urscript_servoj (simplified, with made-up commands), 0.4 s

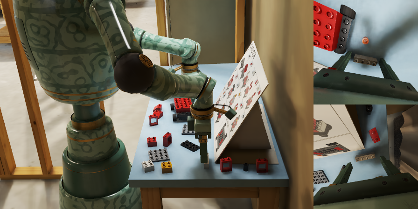R joints -13 63 -21 111 70 -79 82, 262 -403 788, 0 0 -100, -48 -88 0, 83. L joints 39 1 -57 61 60 -98 65, 443 32 756, 0 1 -100, 20 98 1, 83. Torso joints 399. Base. Camera -234 -1321 1440, 33 85 -42, 92 -39 -8
right: servoj([-0.2304, 1.0993, -0.3631, 1.9351, 1.2302, -1.3754, 1.4266])
right: rq_move(63)
left: servoj([0.6866, 0.0262, -0.9997, 1.0572, 1.0415, -1.7124, 1.1382])
left: rq_move(63)
set_torso([0.399])
set_base([0.000, 0.000, 0.0000])

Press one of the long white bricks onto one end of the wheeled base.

left: servoj([0.6859, 0.0277, -0.9988, 1.0591, 1.0422, -1.7139, 1.1383])
left: rq_move(133)
